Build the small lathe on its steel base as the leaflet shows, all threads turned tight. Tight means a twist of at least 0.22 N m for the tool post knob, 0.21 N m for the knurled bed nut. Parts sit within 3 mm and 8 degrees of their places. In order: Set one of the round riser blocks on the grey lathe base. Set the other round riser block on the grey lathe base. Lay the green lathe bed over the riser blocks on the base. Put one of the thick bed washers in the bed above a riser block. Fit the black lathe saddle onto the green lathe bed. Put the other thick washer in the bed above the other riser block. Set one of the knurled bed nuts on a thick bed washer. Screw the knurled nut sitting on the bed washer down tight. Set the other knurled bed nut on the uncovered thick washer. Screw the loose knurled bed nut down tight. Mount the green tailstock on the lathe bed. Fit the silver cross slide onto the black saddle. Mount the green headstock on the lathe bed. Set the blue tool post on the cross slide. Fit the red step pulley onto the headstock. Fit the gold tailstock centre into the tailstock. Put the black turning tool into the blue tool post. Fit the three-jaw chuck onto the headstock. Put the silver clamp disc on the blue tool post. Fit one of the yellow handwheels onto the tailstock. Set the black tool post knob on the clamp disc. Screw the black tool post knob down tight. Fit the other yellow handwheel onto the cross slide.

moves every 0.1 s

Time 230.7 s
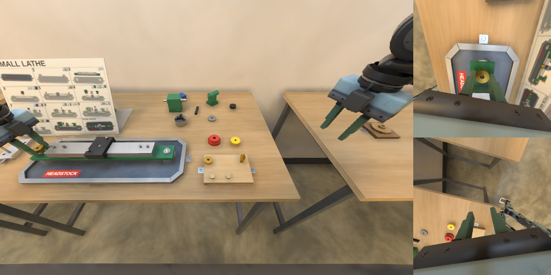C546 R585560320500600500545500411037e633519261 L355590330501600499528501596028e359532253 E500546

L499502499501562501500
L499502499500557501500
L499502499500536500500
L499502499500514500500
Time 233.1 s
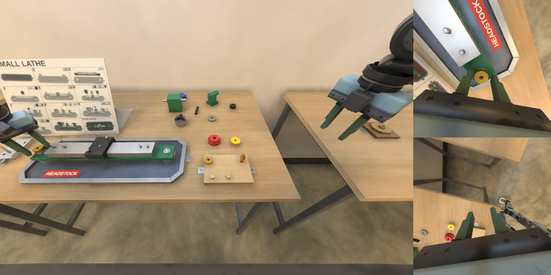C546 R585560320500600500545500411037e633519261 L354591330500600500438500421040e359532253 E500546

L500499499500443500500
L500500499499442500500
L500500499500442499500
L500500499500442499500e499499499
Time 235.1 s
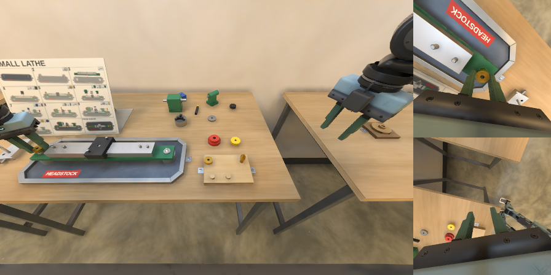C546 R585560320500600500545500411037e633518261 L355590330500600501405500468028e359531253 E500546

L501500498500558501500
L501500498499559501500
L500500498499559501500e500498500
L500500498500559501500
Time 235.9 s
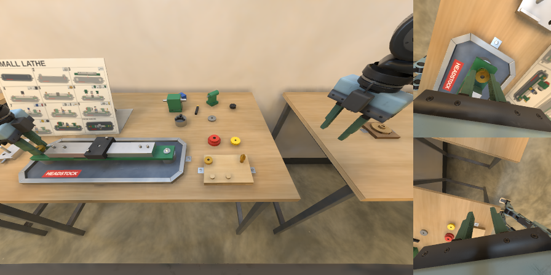C546 R585561321500600500545500411037e633518261 L356591330501600499481501598028e359532253 E500546

L499500498501558501500
L499500498501558501500e498498498
L498500498501558501500
L498500499501558501500
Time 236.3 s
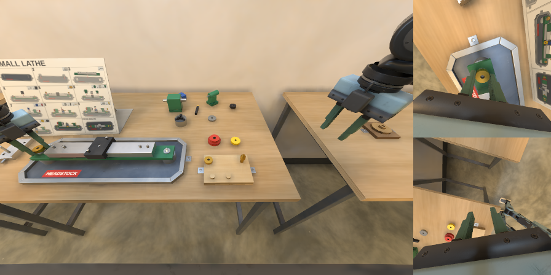C546 R585560320500600500545500411037e633518261 L355590329501600499561500579028e359532253 E500546

L499500499501543501500
L499500500501521500500
hold
hold
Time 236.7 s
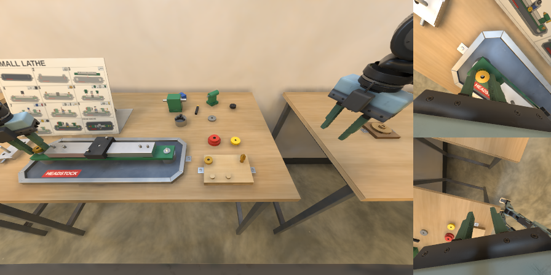C546 R585560320500600500545500411037e633518261 L355590329500600499587500549028e359532253 E500546

L500500500500496500512
L500500500500476500500
L500500501500455500500e500498500
L500500501500444499500
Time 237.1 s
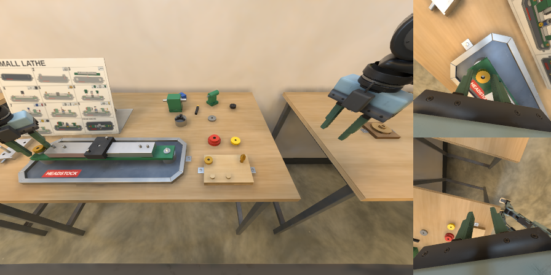C546 R585560320500600500545500411037e633518261 L355591329500600499573501568040e359532253 E500546

L501500501500442499500
L500501500499442499500
L500500501500442500500e499496501
L500500501500442500500
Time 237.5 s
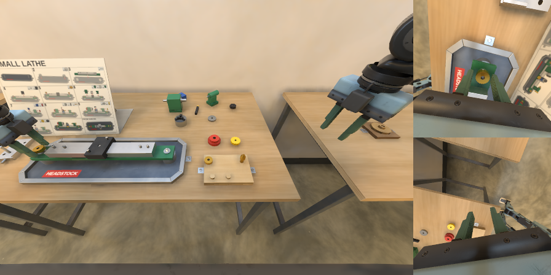C546 R585560320500600500545500411037e633518261 L355591330500600500487500599040e359532253 E500546

L500499501500442499500
L499500501500442499500
L499500501500442499500
L499500500499442499500e500498500
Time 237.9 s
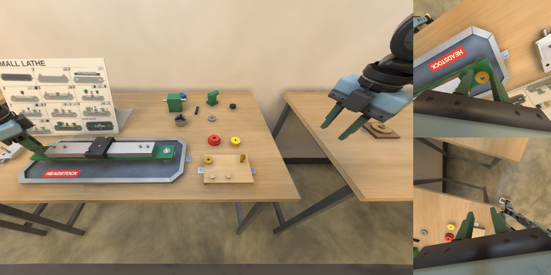C546 R585560320500600500545500411037e633518261 L355590330500600501417500556040e359532253 E500546

L499500499499442499500
L499500500500442500500
L499501500500442500500
L499500500500442499500e500498501
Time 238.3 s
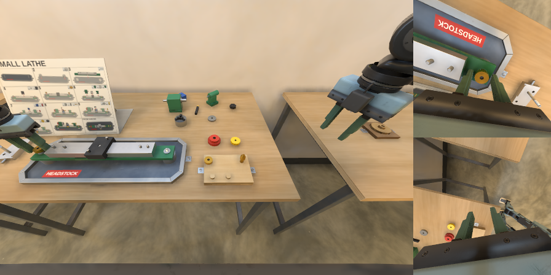C546 R585561321500600500545500411037e633518261 L355591330500600501404500474040e359532253 E500546

L499500499500442499500
L500500499500442499500
L500501499499442499500
Re500500499 L500499499500442500500e500497500
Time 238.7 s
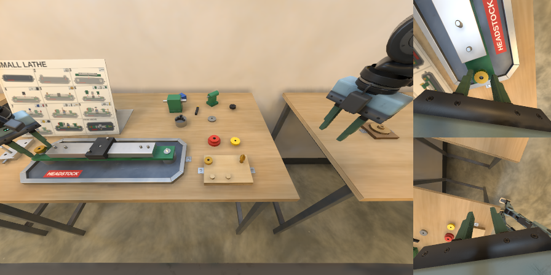C546 R585561321500600500545500411037e633518261 L354592330500600500456500410040e359533253 E500546

L500500499500442500500
L500499499500442499500
L500499499500443499500
L501501499500442499500e499499500
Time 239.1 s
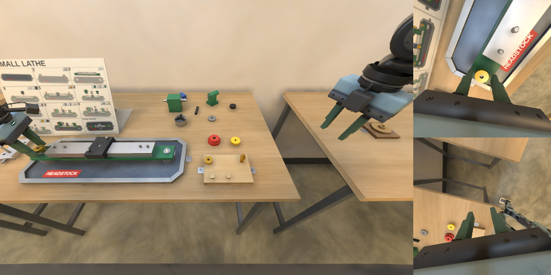C546 R585560320500600500545500411037e633517261 L354591329499600500539500408040e359532252 E500546

Re500504502 L501501499500442500500
L501500500500445500460
L500500500500480500500
L499500500500525500500
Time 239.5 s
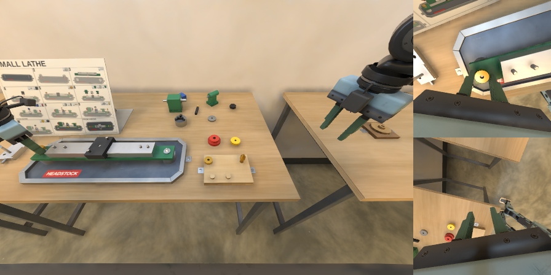C546 R585561321500600500545500411037e633519261 L354591329499600500586501450029e359532252 E500546

L500500500500551500500
L500500500500558500500e500499501
L500500500500559501500
L501500500500559501500
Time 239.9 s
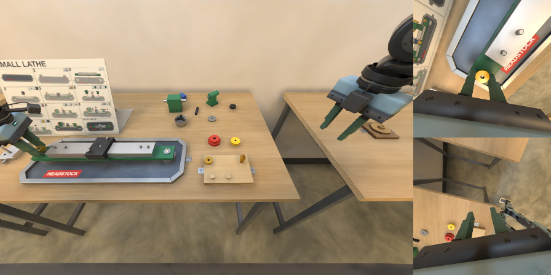C546 R585561321500600500545500411037e633519261 L354591330499600500525500403028e359532253 E500546

L501500500500558501500e500499500
L501500500500559501500
L501500499500559500500
L501500499500559500500
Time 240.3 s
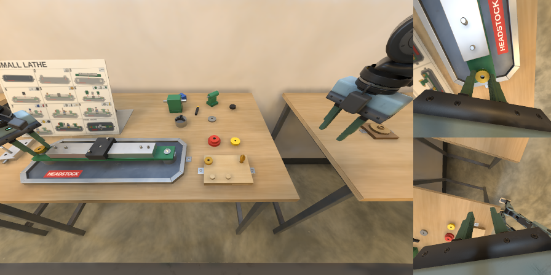C546 R585562321500600500545500411037e633519261 L354592330499600500443500418028e359533253 E500546

L501500499500558501500e499499500
L501500498500558501500
L501500498500558501500
L501500498499559501500
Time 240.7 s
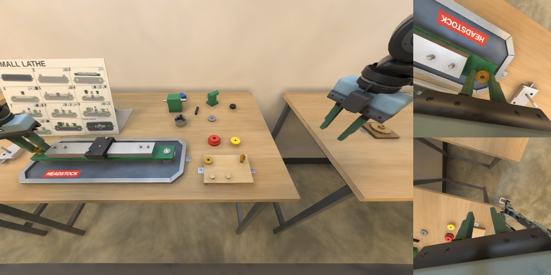C546 R585561321500600500545500411037e633519261 L355591330500600501401500488028e359532253 E500546

L501500498499559501500e500499501
L500500498500558501500
L500500497500558501500
L500500497500558502500e499500499
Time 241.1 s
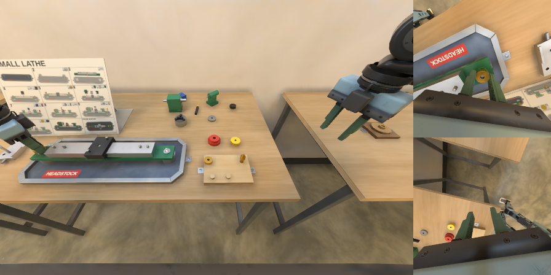C546 R585561321500600500545500411037e633518261 L355591330501600500426501567028e359533253 E500546

L499500497500558502500
L499500498501558501500
L499500498501559501500e499500499
L499500498501559501500
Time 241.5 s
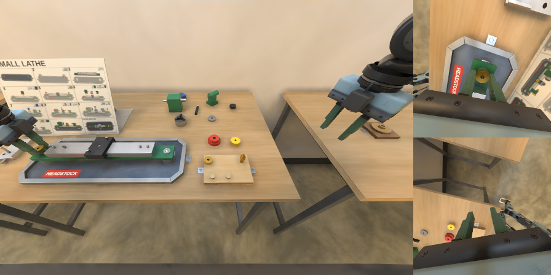C546 R585560321500600500545500411037e633518261 L356591330501600499501501600028e359533253 E500546

L499500498501559501500
L498500498501558501500e498498498
L498500499501557501500
L499500499501543501500
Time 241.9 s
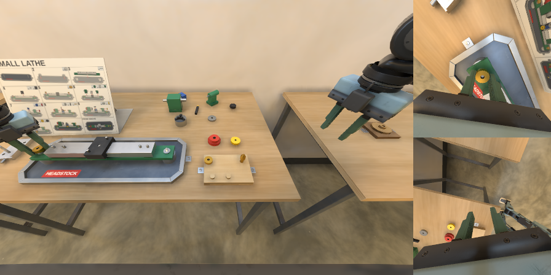C546 R585560320500600500545500411037e633518261 L355591329500600499577500564028e359532253 E500546

L499500499501520501500
hold
L499500500500500500500
hold
hold
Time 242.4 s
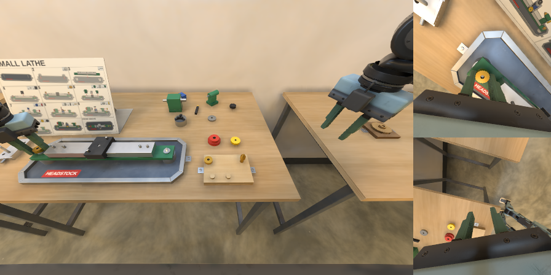C546 R585560320500600500545500411037e633518261 L355591329500600499587500549028e359532253 E500546

L500500500500496500512
L500500500500476500500
L500500500500455499500
L500500501500444499500e500498501
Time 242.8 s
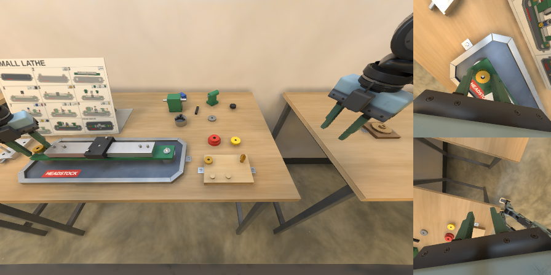C546 R585560320500600500545500411037e633518261 L355591329500600500566500575040e359532252 E500546

L500500501500442499500
L501500502500442500500
L500501501499441499500
L500500501499439499500e500496501
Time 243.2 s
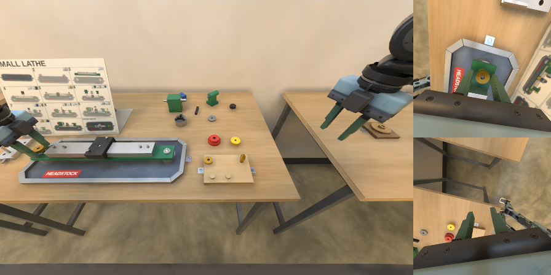C546 R585561320500600500545500411037e633518261 L355591330500600500485500599040e359533253 E500546

L499499501500439499500
L499499501500441500500
L499500500500442500500
L499500500500442499500
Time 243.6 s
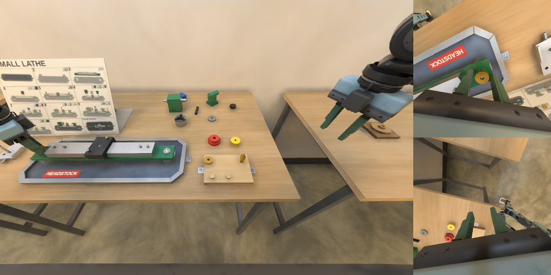C546 R585560320500600500545500411037e633518261 L355591330500600500415500552040e359532253 E500546

L499500500500442499500e499497500
L499501500499442499500
L500500500500442499500
L500500499500442499500
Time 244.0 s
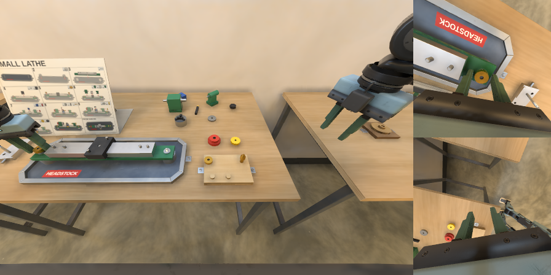C546 R585560320500600500545500411037e633518261 L355591330500600500402500480040e359532253 E500546

L499500499500442500500
L499500499499442500500e500498500
L500500499500442499500
L500499500500442499500
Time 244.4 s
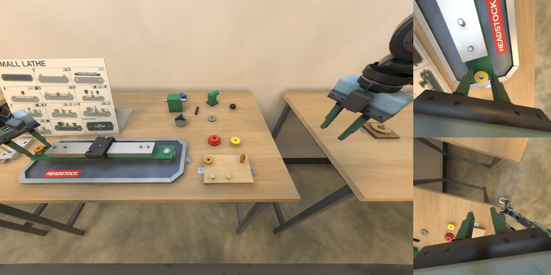C546 R585561321500600500545500411037e633518261 L354591330499600500460500408040e359532253 E500546

L500500499500442499500
Re500501500 L500500499500442500500e500497500
L500501499500442500500
L501500500500442499500
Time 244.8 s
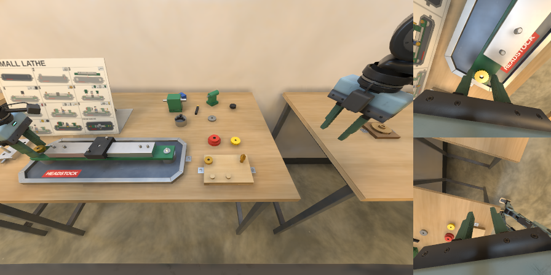C546 R585560320500600500545500411037e633518261 L354591329499600500543500410040e359531252 E500546

L501500499500442499500
L500500499500450500460
L500500500500489500500e499497500
L500500500500533500500
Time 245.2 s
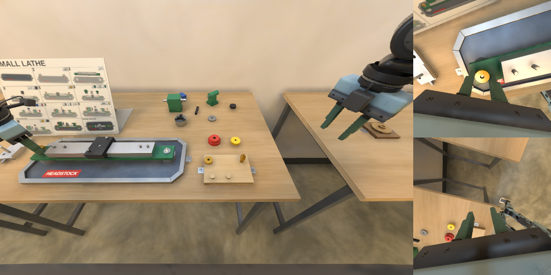C546 R585560320500600500545500411037e633518261 L355591329499600499588500452032e359531252 E500546

L500500501500554500500
L500500500500558500500
L501500500500558501500e499499500
L501500500500558501500
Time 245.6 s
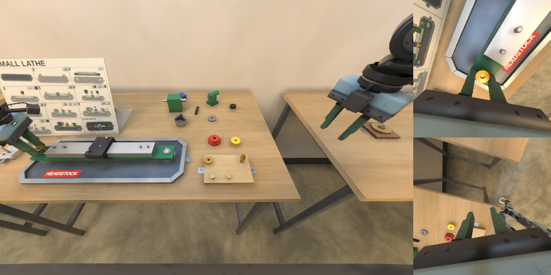C546 R585560320500600500545500411037e633518261 L354591329499600500521500402028e359532252 E500546

L502500500500558501500
L502500499500559500500
L502500499500559500500e499499499
L502500499500559500500
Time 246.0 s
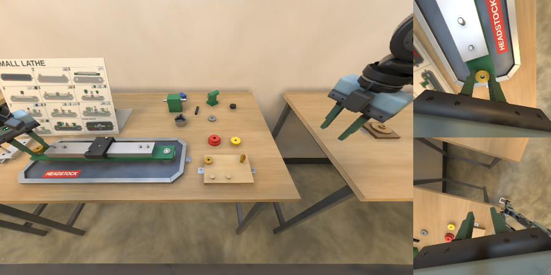C546 R585560320500600500545500411037e633518261 L354591330499600500449500414028e360532253 E500546

L502500498500559500500
L502500498500559501500
L501500497500558501500e499499499
L501500497499558501500
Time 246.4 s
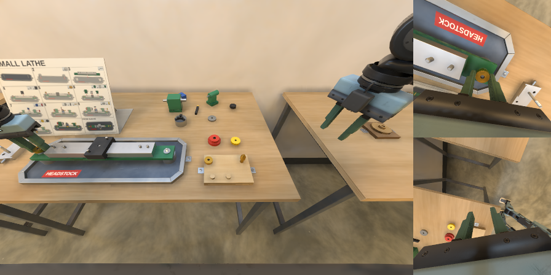C546 R585561320500600500545500411037e633518261 L355591331500600501400500493028e359532253 E500546

L501500497499558501500
L500500497499559501500
L500500497500558502500e499499499
L499500497500558502500
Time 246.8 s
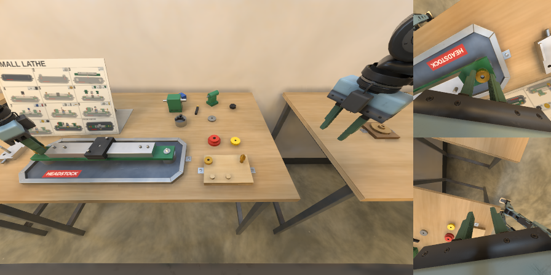C546 R585561321500600500545500411037e633519261 L355592330501600500429501570028e359533253 E500546

L499500497500559502500
L499500497500558502500
L498500497500558501500e499498498
L498500498501558501500
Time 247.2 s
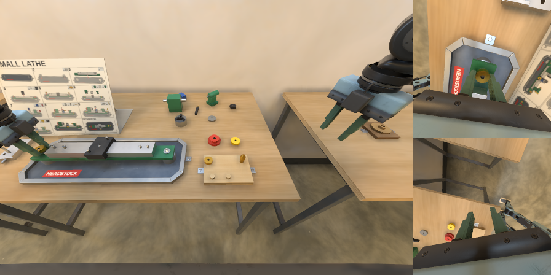C546 R585561321500600500545500411037e633518261 L356591330501600499507501600028e359532253 E500546

L498500498501558501500
L498500498501558501500
L498500499501556501500e499499498
L498500499501539501500
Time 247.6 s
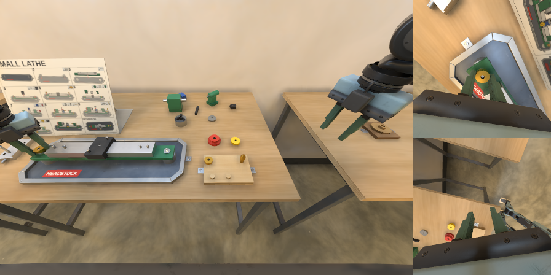C546 R585561321500600500545500411037e633518261 L356592329500600499579500561028e359533253 E500546

hold
L499500500500503500500
hold
hold
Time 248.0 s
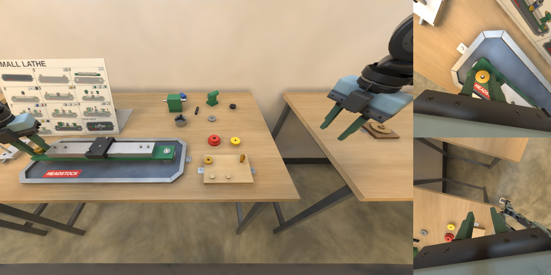C546 R585561321500600500545500411037e633519261 L355592329500600499587500549028e359533253 E500546

L499500500500476500512
L500500501500452500500
L500500501500443499500
L501500501500442499500e500498501
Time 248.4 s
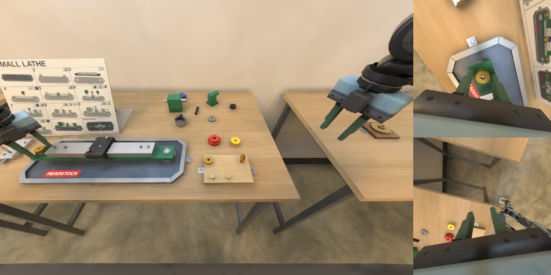C546 R585561321500600500545500411037e633519261 L355592329500600500548500587040e359533253 E500546

L500500501500442499500
L500499501500442500500
L500500501499442499500
L500500501499442499500e500497501
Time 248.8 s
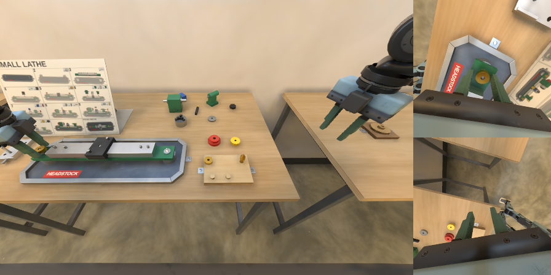C546 R585561321500600500545500411037e633519261 L355592330500600500466500594040e359533253 E500546

L499500501500442499500
L499499501500443500500
L499500500500443500500
L499501500500442499500e499497500
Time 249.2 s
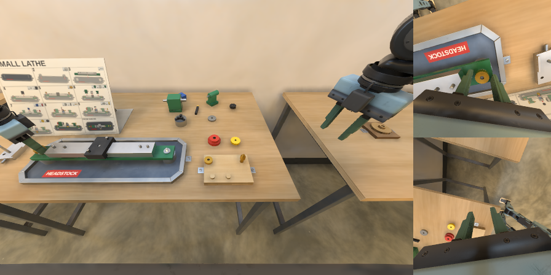C546 R585560320500600500545500411037e633518261 L355591330500600500411500546040e359532253 E500546

L499500500500442499500
L499499500500442499500
L500501499499442499500
L499500499499442499500
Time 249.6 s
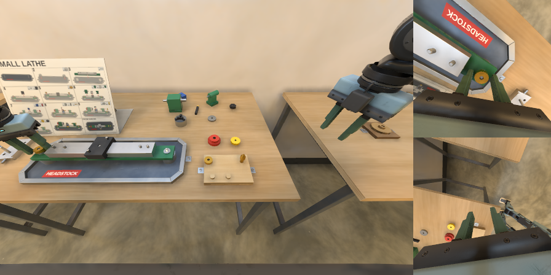C546 R585560321500600500545500411037e633518261 L355591330500600501407500463040e359532253 E500546

L499500499500443500500e499498500
L500500499500442500500
L500500499500442499500
L500500499500442499500
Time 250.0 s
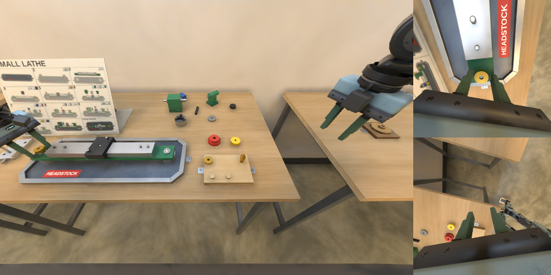C546 R585561321500600500545500411037e633518261 L354591329500600500477500403040e359532253 E500546

Re500500500 L500500499500442500500e500497500
L501500499500442500500
L501499500500442499500
L500501499500443499500
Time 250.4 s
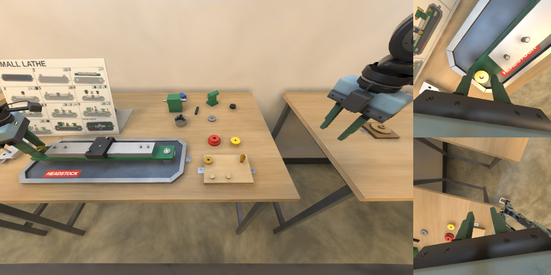C546 R585561321500600500545500411037e633519261 L355591329499600500558500419040e359532253 E500546

L500500500500446499460
L500500500500480500500e500498501
L500500500500525501500
L500500500500551501500
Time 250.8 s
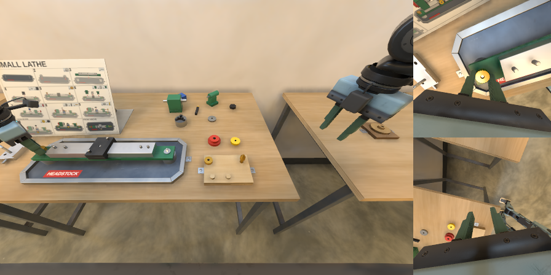C546 R585561321500600500545500411037e633519261 L355592329499600500577500437028e359532253 E500546

L500500500500558500500
Re500500499 L500500500500559501500e500499500
L501500500500559501500
L501500500500559501500
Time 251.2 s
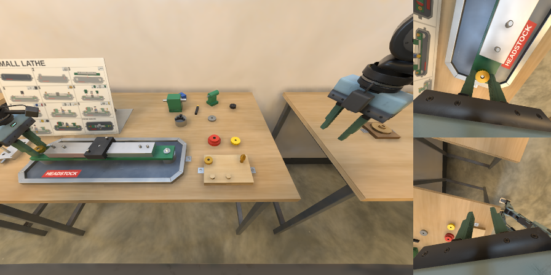C546 R585560320500600500545500411037e633518261 L354591329499600500504500400028e359531253 E500546

L501500499500559500500
L501500499500559500500e499498499
L501500499500559500500
L501500498500559501500
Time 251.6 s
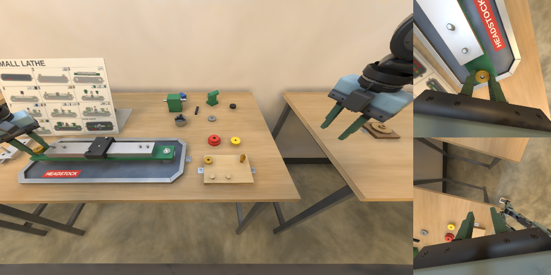C546 R585560320500600500545500411037e633518261 L354591330500600501427500431028e359532253 E500546

L501500498500559501500
L501500498499559501500e500499500
L501500497499558501500
L501500497499559501500
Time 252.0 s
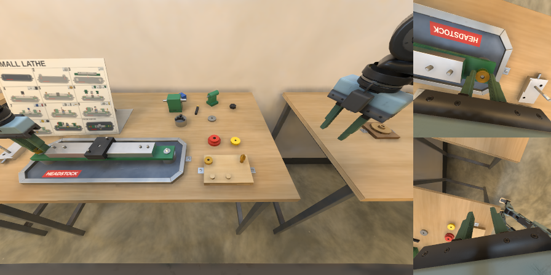C546 R585561321500600500545500411037e633518261 L355592330500600501400500499028e359532253 E500546

L500500497500559501500
L500500497500559501500e499498499
L500500497500559502500
L499500497500558502500
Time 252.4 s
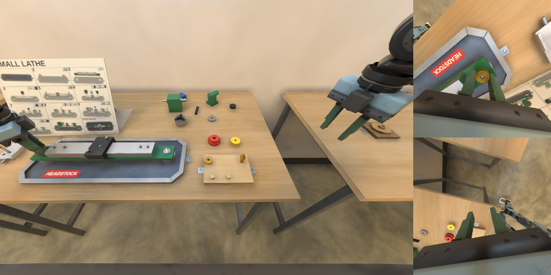C546 R585561320500600500545500411037e633518261 L355591330501600500442501581028e359532253 E500546

L499500497500559502500
L499500497501559501500
L499500498501559501500e499499499
L498500498501559501500
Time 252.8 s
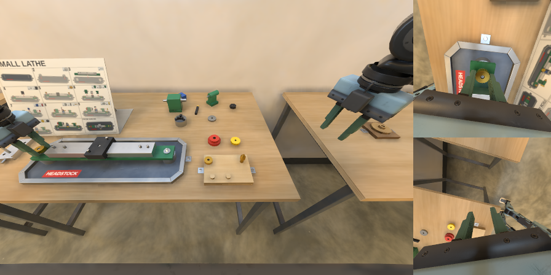C546 R585561321500600500545500411037e633518261 L355592330501600500522500598029e359533253 E500546

L499500498500560501500
L499501498500559501500
L499501498501544500500e498498498
L500500499501522500500
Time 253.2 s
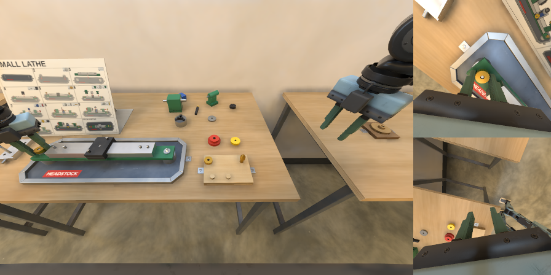C546 R585561321500600500545500411037e633518261 L355592329500600499584500554030e359533253 E500546

L500500499
hold
hold
L499500499500509500500
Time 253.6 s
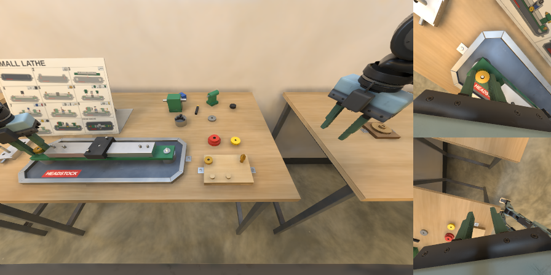C546 R585560320500600500545500411037e633518261 L355591329500600500587500550029e359532252 E500546

L499500499500524500500
L499500499500524500500
L500500500500514500500
L500500500
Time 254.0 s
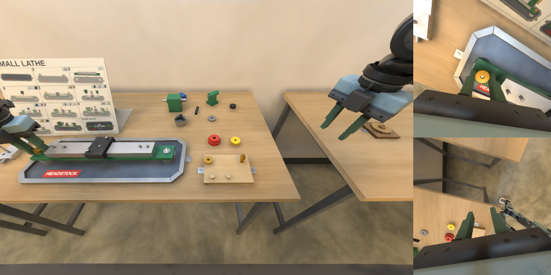C546 R585560320500600500545500411037e633518261 L355591329500600500597500526029e359532252 E500546

hold
hold
L500500500500505500500
L500500500500512500500
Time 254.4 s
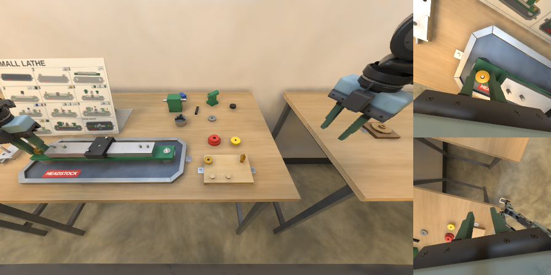C546 R585560320500600500545500411037e633518261 L355591329500600499597500523029e359532252 E500546

L500500500500512500500
L500500500500507500500
hold
hold
